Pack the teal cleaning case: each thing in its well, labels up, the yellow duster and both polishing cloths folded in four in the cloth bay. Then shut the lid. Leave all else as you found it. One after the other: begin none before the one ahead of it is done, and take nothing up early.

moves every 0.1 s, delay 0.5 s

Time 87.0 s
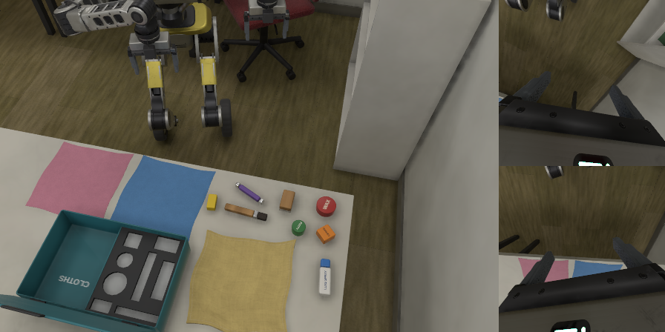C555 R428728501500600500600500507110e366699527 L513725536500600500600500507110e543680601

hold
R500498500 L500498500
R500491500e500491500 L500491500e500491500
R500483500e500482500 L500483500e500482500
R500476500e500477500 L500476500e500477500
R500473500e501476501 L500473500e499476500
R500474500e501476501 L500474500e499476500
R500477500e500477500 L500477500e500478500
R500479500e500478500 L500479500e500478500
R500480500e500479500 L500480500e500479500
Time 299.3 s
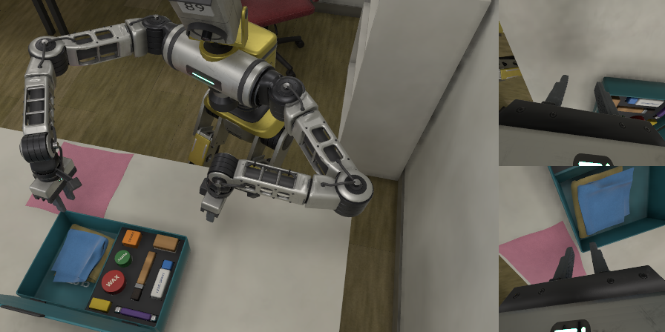C555 R374744396496599490465490407030e368685475 L472750390484598507461500408050e549702370

hold
R498500502500500500514 L496500502500499500494
R496501505500499500500 L490501505500499499500
R493502509501499500500 L484502508499498498500
R491503512501498499500 L479502511499498498500
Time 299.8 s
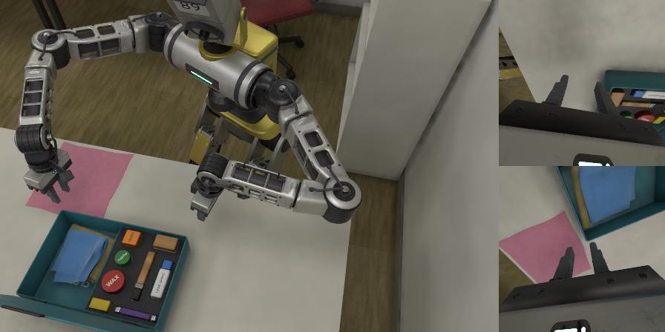C555 R372744399496599490463490408030e368685476 L469750391484598507459500409050e548702369

R489503515501498499500 L473502514499497498500
R487503517502497500500 L468503516499497497500
R485504520502497500500 L466503517499496497500
R483504521502497499500 L465503518499496497500
R482504523502497499500 L465503518499496497500
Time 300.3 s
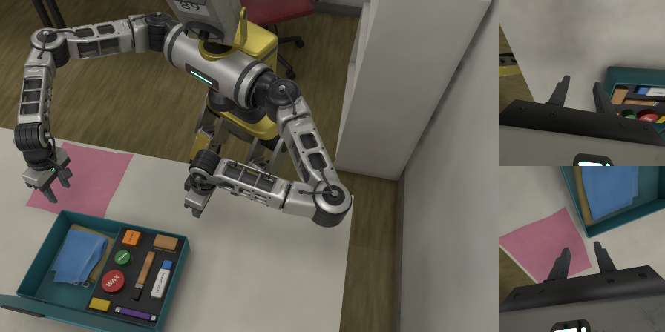C555 R370745402497600491464491407044e366686479 L463751394486599506461500408044e538703366

R483504523502497499500 L465503518499496497500
R483505524503497499500 L466503518499496498500e454497509
R482505523503496499500 L465503518499497498500
R482505523502496500500 L465504518499497497500
R482506523502497500500 L465504518499496497500
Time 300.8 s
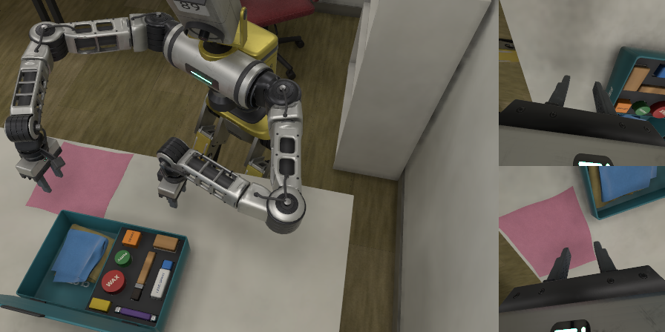C555 R362747412498600494469494405044e363687488 L445752403492600504467501406044e512705365

R484509523502498500500 L465505518499497498500
R485513521502498499500 L466507517499497499500
R487517519 L466510516499498499500
R487520518501499500500 L465511516499498499500
R489522516 L465513515
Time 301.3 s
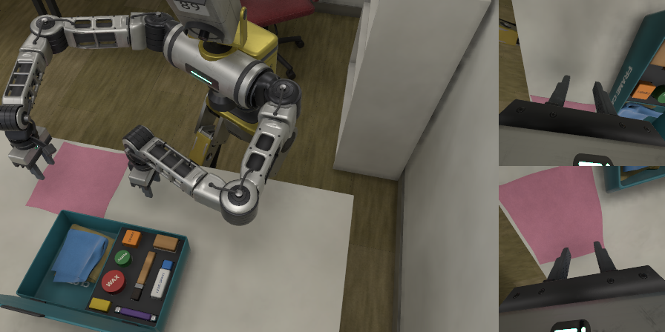C555 R352749425499600498475498403044e361689497 L427754412497600501474501403044e488705372

R491524514 L466515515500499500500
R493525512 L467516514
R494525511e500506507 L467517514
R496523508e500504504 L468518513
R498520504 L471519511
